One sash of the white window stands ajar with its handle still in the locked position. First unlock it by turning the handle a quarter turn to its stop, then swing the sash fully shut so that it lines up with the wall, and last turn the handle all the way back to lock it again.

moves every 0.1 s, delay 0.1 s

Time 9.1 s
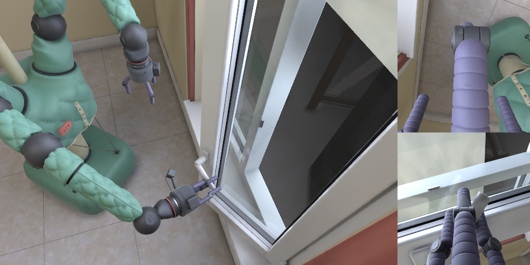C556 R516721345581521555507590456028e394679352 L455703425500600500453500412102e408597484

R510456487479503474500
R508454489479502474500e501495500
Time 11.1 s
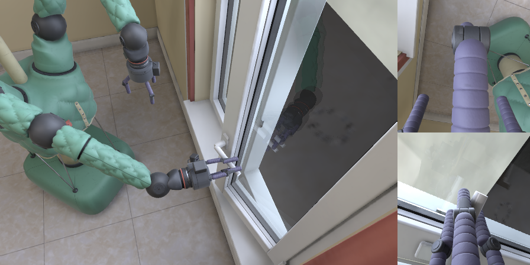C556 R533705355597499524521550416026e395675365 L455703425500600500453500412102e408597485

R540498528500519501500e525516539
R536499523500517501500e524521536
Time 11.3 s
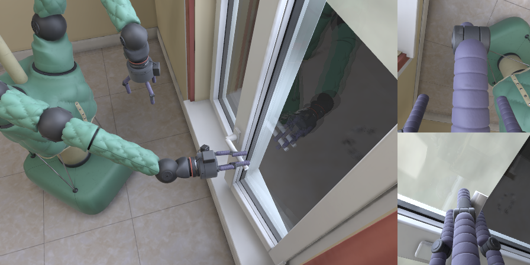C556 R540705360599499513512550414026e399676372 L455703425500600500453500412102e408597485

R529499517500512501500e521519527
R521500512501508501500e518517519
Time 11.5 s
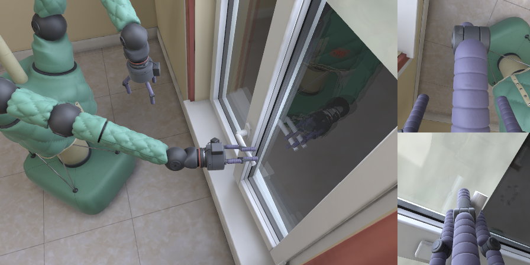C556 R547705364600499503503550413026e403680378 L455703425500600500453500412102e408597485

R512506507508504503500e513509509
R505513505516501506500
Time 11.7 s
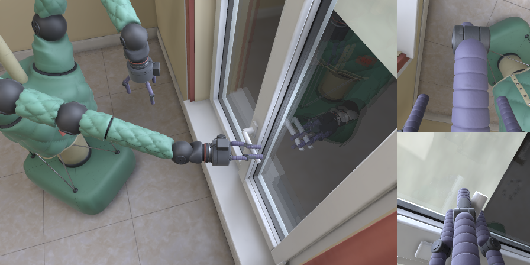C556 R550705365600499499499550413026e406683382 L455703425500600500453500412102e408597485

R504521505523501507500 L500499500
R502528507529500509500
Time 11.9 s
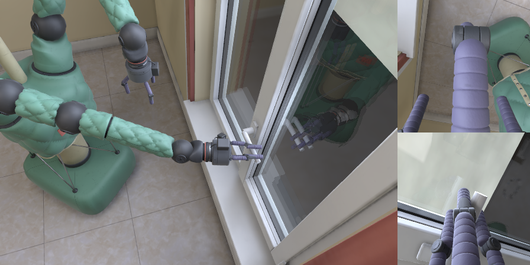C556 R550705365600501498498554416027e406682382 L454702425500600500453500412102e408597484

R502536510531499511500
R500543512533499512500
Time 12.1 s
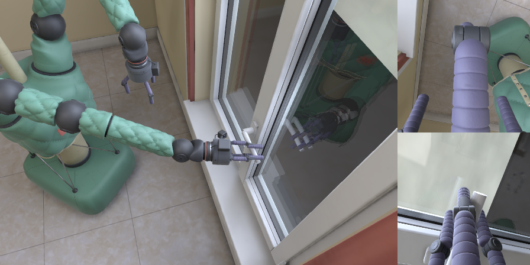C556 R550706365600503498496564423030e407681382 L454702425500600500453500412102e408597484

R499544516533499513500
R498544519533498513500
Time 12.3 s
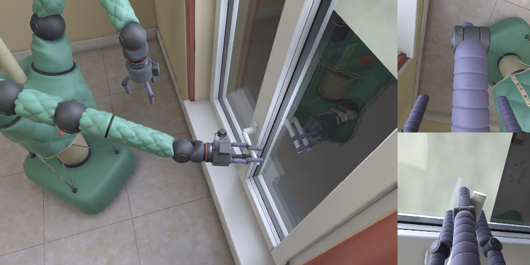C556 R550709365600507498494574433029e408680381 L454702425500600500453500412102e408597484

R497543523533498513500
R496542526533498513500
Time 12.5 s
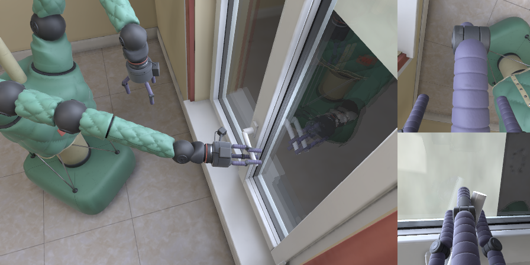C556 R550712365599512500490582444029e408678380 L454702425500600500453500412102e408597484

R494541530533498512500
R493539533533498512500
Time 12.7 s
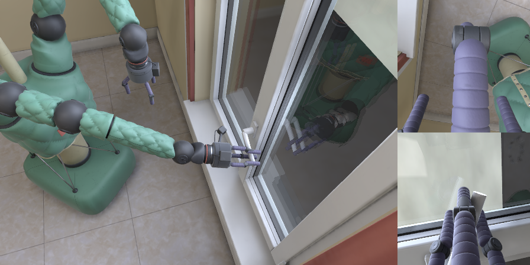C556 R550716366599516502486589457029e409677379 L454703425500600500453500412102e408597484

R492537537533497512500
R492534540532497512500
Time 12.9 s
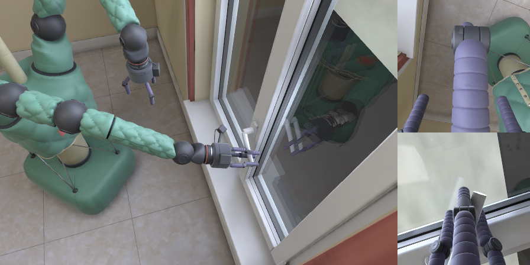C556 R549719368598520504482594471029e409676379 L455703424500600500453500412102e408597484

R491531543532497512500
R490528545531497511500
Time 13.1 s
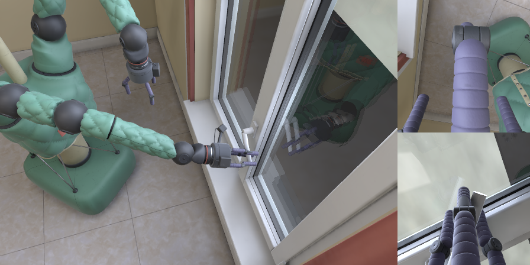C556 R549722370597523507478596485030e409676379 L455703424500600500453500412102e408597484

R489524547531497511500
R489520547531497510500 L500498502
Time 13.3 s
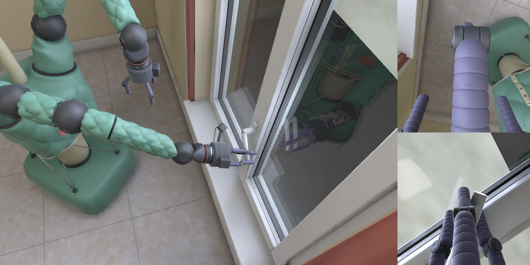C556 R548725373596526511473596499029e409675379 L455703424500600500453500412102e408597484

R489515548531497510500
R489511547531497509500
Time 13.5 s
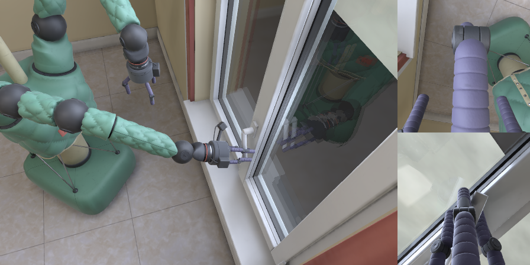C556 R547727377595529515469594513028e409674379 L455703425500600500453500412102e408597485

R489506547531496509500
R489503545529497508500
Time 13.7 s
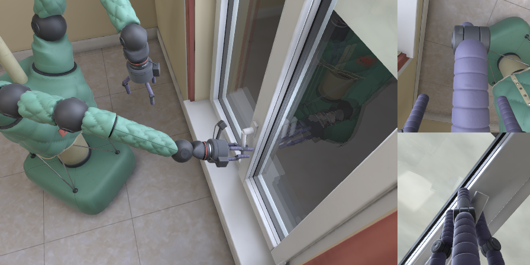C556 R546728381593530520465590527026e409673379 L455703425500600500453500412102e408597485

R491501539522497506500
R493499532514497504500
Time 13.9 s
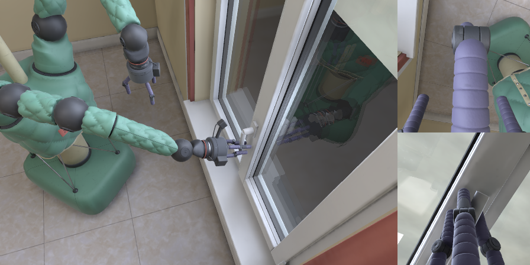C556 R545729385592531524462584539026e409673379 L455703425500600500453500412102e408597485

L498498502
hold
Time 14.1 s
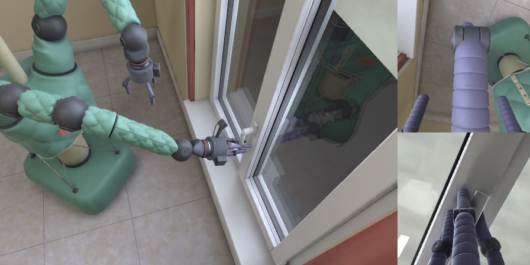C556 R544729386592531525461581543026e409672379 L455703424500600500453500412102e408597485

hold
R494499526
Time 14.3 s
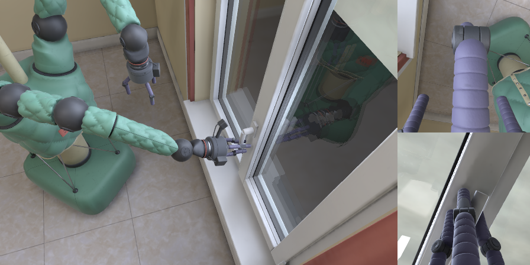C556 R544729386592531526460581544026e409672379 L455703424500600500453500412102e407597485

hold
R495499523503496500540
R498499512500496499540
R501499504497496499540
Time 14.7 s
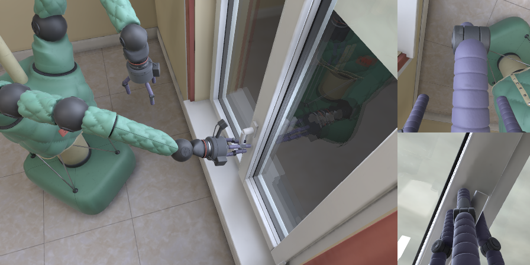C556 R544729386592531526460581544026e409672379 L455703424500600500453500412102e407597485

R501503500497498500534
R497508497 L501500500
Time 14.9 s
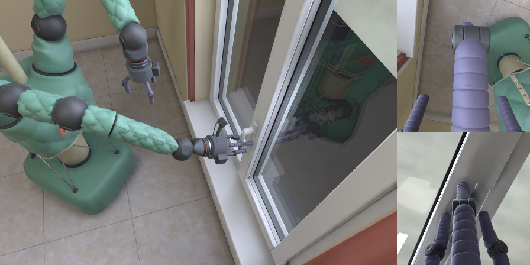C556 R545727387591530528461582541050e409673380 L454702425500600500453500412102e407597485

R489504491 L501500498
R479497490 L499499497
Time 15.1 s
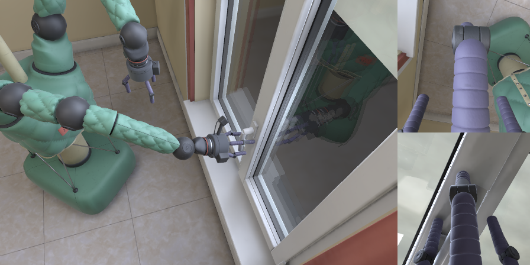C556 R546728388591531528460583539070e410675381 L455703426500600500453500412102e407597485

R463490487
R450484485 L498498499
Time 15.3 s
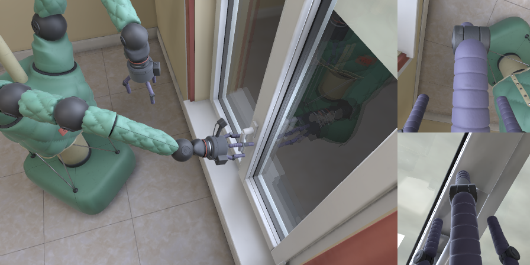C556 R544728386591531527460583540070e409672379 L455703425500600500453500412102e408597485

R440480483
R441480486500499500500 L499498501
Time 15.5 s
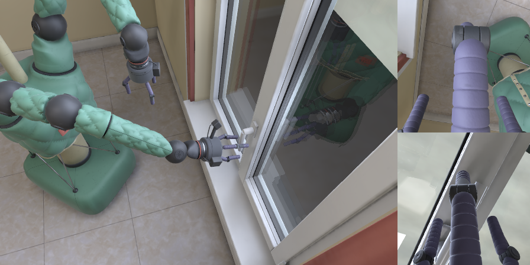C556 R538726383591531527460583540070e406663374 L455703425500600500453500412102e408597484

R456486490
R474492496
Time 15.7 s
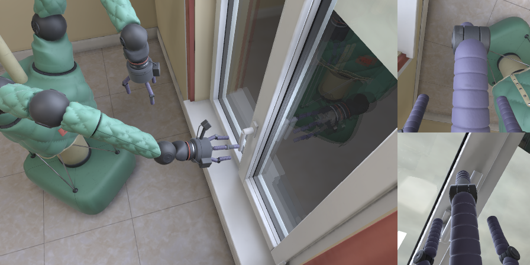C556 R529723380591530527461583540070e402653369 L455703425500600500453500412102e408597484

hold
hold
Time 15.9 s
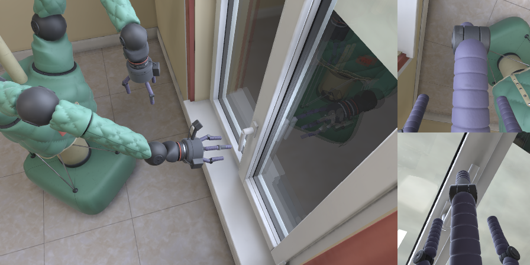C556 R523721379591530527461583540070e399648367 L455703425500600500453500412102e408597484

hold
hold
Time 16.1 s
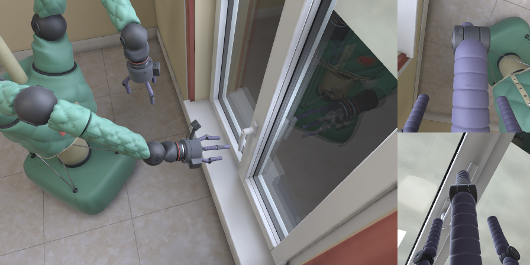C556 R523721379591531528460583540070e399648366 L455703425500600500453500412102e408597485

hold
hold
